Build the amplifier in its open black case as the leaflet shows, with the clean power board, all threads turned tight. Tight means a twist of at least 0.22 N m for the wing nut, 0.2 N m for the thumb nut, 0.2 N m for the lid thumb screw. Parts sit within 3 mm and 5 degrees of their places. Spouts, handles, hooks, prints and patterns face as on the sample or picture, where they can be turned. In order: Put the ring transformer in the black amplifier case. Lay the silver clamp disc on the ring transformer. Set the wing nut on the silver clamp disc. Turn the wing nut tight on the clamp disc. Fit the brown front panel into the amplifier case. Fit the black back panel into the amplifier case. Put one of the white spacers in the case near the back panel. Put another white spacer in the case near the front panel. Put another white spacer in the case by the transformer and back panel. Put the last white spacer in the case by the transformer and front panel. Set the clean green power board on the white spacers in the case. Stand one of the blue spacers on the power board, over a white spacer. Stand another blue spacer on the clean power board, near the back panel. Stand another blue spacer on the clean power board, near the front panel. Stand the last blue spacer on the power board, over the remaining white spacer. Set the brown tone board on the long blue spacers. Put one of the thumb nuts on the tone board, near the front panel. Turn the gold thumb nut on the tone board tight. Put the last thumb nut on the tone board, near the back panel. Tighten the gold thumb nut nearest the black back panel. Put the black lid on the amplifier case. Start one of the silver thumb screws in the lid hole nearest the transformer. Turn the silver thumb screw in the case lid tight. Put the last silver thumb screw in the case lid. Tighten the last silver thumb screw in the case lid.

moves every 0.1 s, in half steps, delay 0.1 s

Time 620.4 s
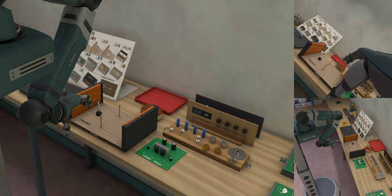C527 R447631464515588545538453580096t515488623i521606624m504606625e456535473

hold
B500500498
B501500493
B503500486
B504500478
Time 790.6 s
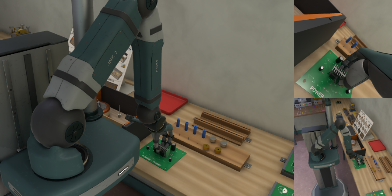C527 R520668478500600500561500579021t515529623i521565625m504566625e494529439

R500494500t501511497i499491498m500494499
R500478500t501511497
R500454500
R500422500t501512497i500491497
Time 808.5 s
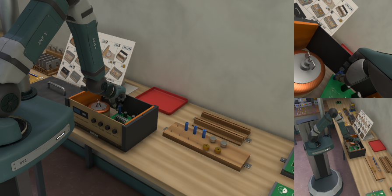C527 R476658531509597521554477581003t515535624i516561626m506544566e443530470

Rt500497500
Rt500497500i500501500m500500502
Rm500499505
R500496500
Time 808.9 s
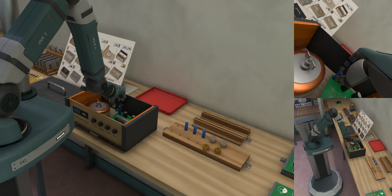C527 R476658531509597521554477581007t515532624i516564626m506544568e443530470

R500480500t500499500m500500505
R500458500m500500502
R500430500m500500502
R504412499m500500502
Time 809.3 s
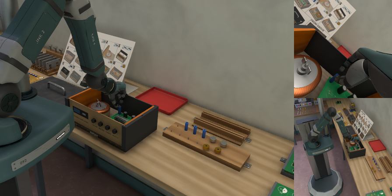C527 R476649531510597521554477581008t515531624i516564626m507543572e440524465

R524422491497506500500
R551446485496510501500
R580474480494514503500
R596492476493518501500
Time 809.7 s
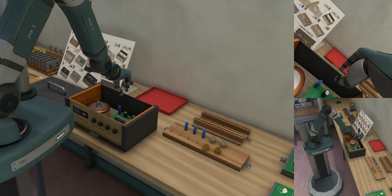C527 R486637529510598518559480578008t515531624i516564626m507543574e438517456

R603500473491518503500
R606500470491518503500
R606500470494518503500
R606500470494516503500
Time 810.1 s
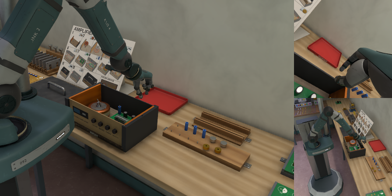C527 R507637523509599511570485570008t515531624i516564626m507543574e447520454

R606500470494516503500
R604502471494514503500
R601512471494514503500
R599526471494512503500
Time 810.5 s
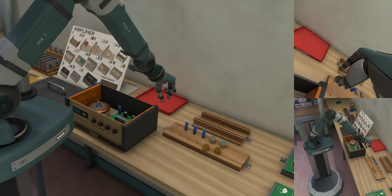C527 R529638517507600506577491563008t515531624i516564626m507543574e456526453

R587544473494510503500
R574554477497508503500
R553548483499506501500
R533532488499504501500
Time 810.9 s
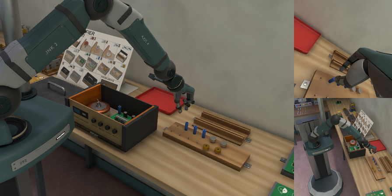C527 R544648512505600502581495558008t515531624i516564626m507543574e467537455

R516514493
hold
hold
hold
hold
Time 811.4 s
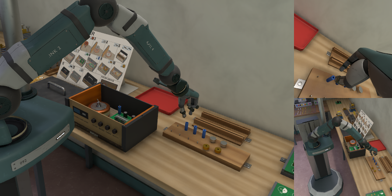C527 R546650511505600502582495557008t515531624i516564626m507543574e468539455

hold
R500498497
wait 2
R500500500
hold
R500502500
R500512500
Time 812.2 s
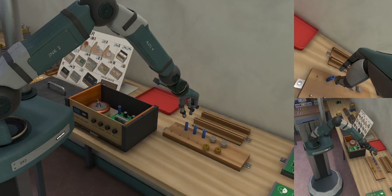C527 R546650511505600502582495557008t515531624i516564626m507543574e468539455

R500526500
R500540500
R500548500
R500540500
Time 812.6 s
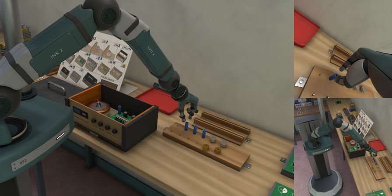C527 R546658511505600501582495557008t515531624i516564626m507543574e471544457

R500524500
R499510499
hold
R500500500
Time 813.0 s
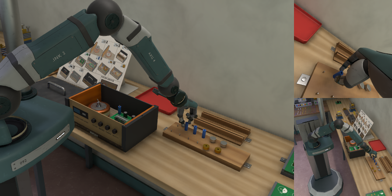C527 R546661511505600502582495557008t515531624i516564626m507543574e472546457

hold
Rt500504500i500494499
hold
Rt500504500i500494500
Rt500504500i500496500
Rt500502499i500498499
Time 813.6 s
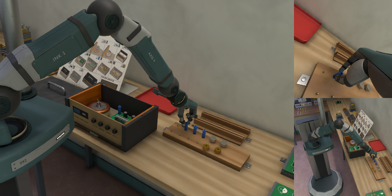C527 R546661511505600502582495557002t515534624i516559626m507543574e472546457

Rt500504499i501496498m500500497
R499498499
R500484500t501506499i501494499m500500497
R500466500m500500497
